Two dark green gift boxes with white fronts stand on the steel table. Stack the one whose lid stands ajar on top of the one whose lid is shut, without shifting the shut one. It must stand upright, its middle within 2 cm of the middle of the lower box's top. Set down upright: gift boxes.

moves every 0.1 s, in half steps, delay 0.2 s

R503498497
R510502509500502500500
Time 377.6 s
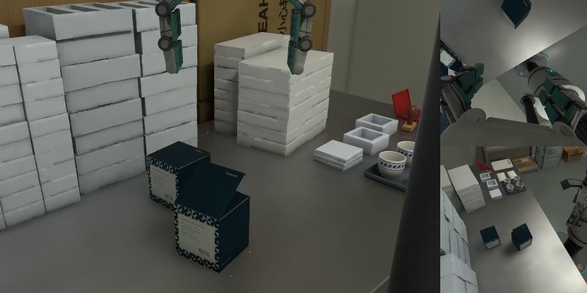C524 R505527374500600500600500496120e606433316

R522508526
R539516546500506500500
R554524563500508500500
R564530572500508500500
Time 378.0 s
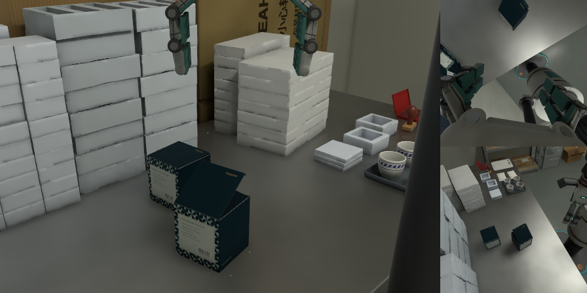C524 R509530380500600500600500494120e605433315

R568532574503510500500
R571532571503510500500
R574534568501508499500
R575536566503510497500
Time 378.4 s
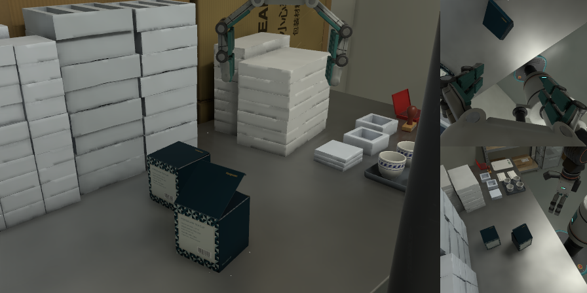C524 R524537396499600499599501487120e600432314

R575536566503510497500
R576536565501508499500
R578538563501510499500
R575540563503510497500
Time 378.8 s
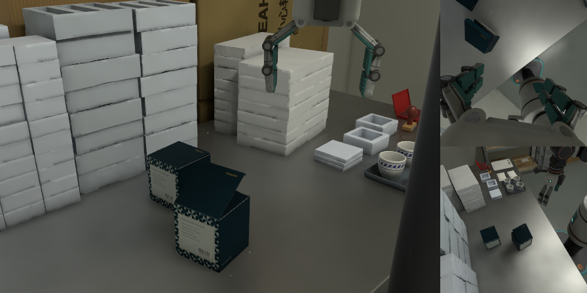C524 R540546411499600499598501480120e593431319

R574540565503510497500
R571542568503510497500
R567546569503508497500
R553548573500508497500
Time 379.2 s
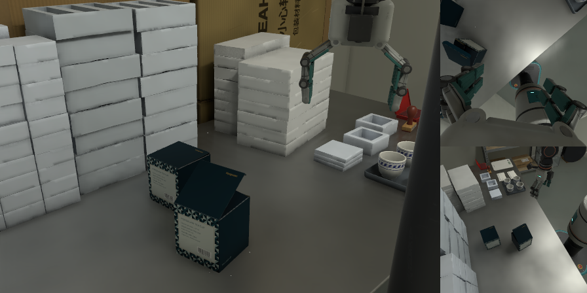C524 R556556426499600500596501473120e587431332

R537548578500510497500
R515544576501508499500
R489536566501508499500
R458528551501508499500
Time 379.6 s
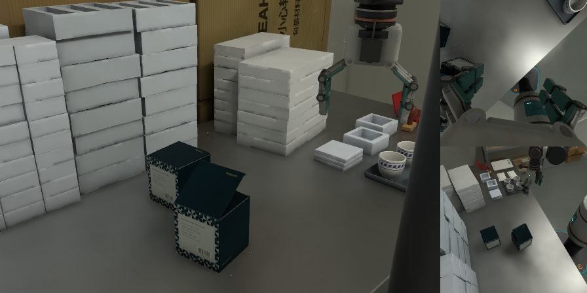C524 R564567443499600499594500467120e583435353

R431522540503508500500
R412514522503508500500
R400508506500508500500
R398504490501508501500
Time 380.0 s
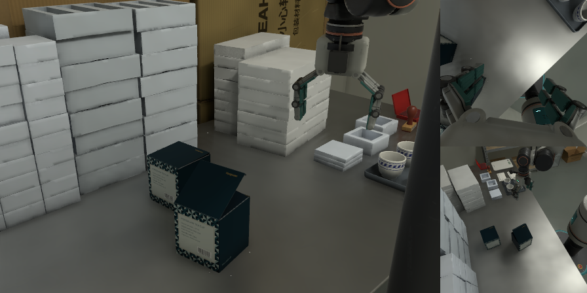C524 R550573453500600500592500461120e577439365

R397500479501508501500
R401498466501510501500
R405498459500510503500
R407500450500508503500
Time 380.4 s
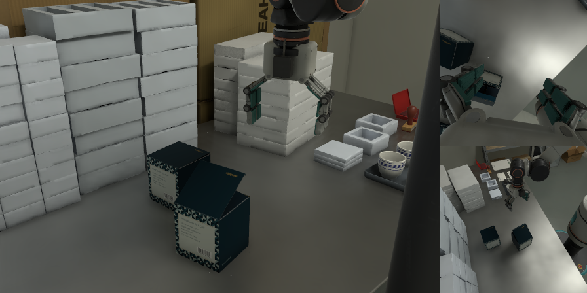C524 R527574449501600500589499454120e568441366

R410502444500508503500
R415510439499508501500
R424518435499508501500
R438528440500508503500
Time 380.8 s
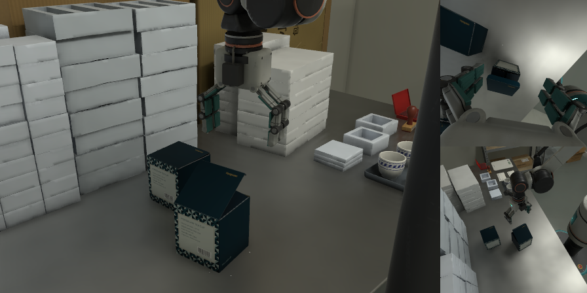C524 R506576437501600500586499448120e561442363

R455538451500508503500
R475538469499506501500
R491532483
R498518493
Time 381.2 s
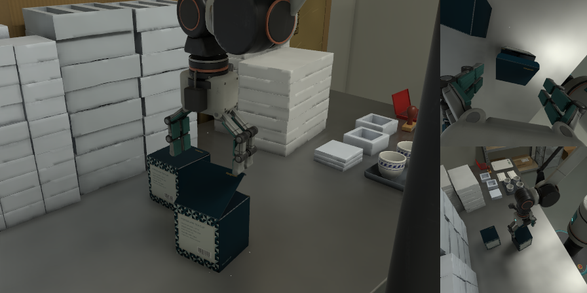C524 R495584427500600501582500443120e553445364

R501504496
hold
hold
hold
hold
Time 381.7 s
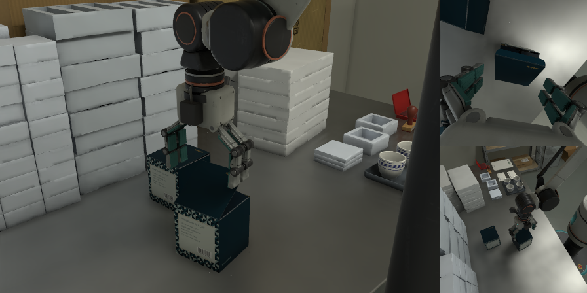C524 R495587426500600500582500443120e552446365

hold
R504494498
hold
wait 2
R501512496500502500500
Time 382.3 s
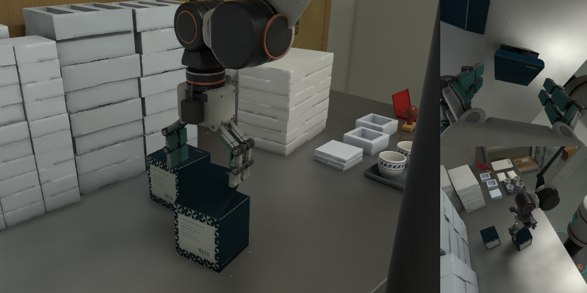C524 R495586426500600500582500443120e552446365

R503530494
R503550494
R503564494500502500500
R503560497
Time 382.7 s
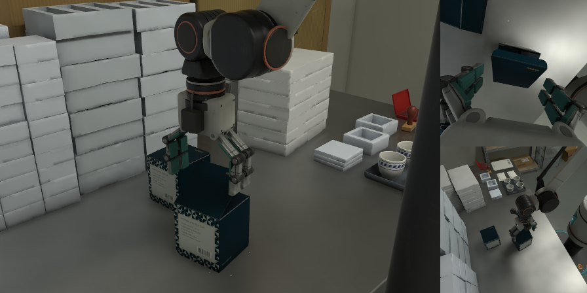C524 R495593426500600500582500443120e549449369

R503548497
R503532497
R503518497
R503506497
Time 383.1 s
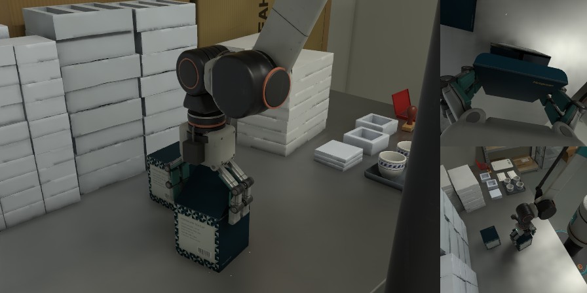C524 R495605425500600500581500442120e543456375

hold
hold
R501496499500500500475
hold
hold
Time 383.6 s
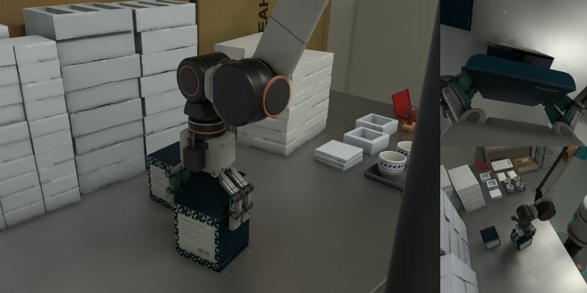C524 R495606425500600500581500442120e542456375

hold
R501498499
hold
hold
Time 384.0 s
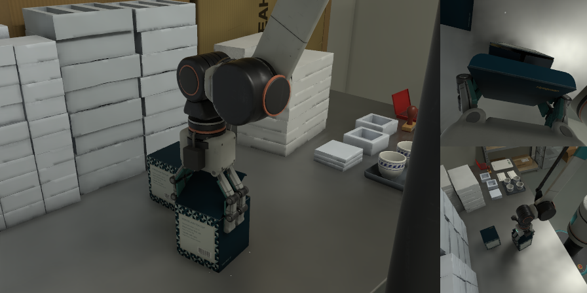C524 R495606425500600500581500442098e542456375

R501498499500500500496
hold
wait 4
R500486500
R500470500
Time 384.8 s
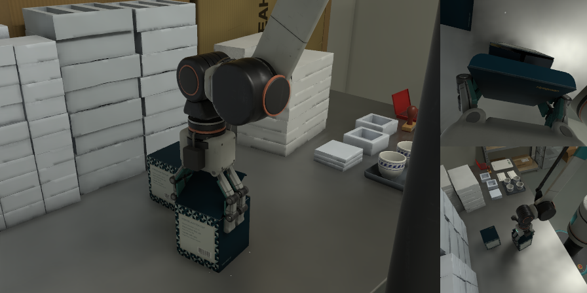C524 R495606425500600500581500442098e542456375

R501444501501500501500
R502422504
R498408511501502501500
R491402522500504500500
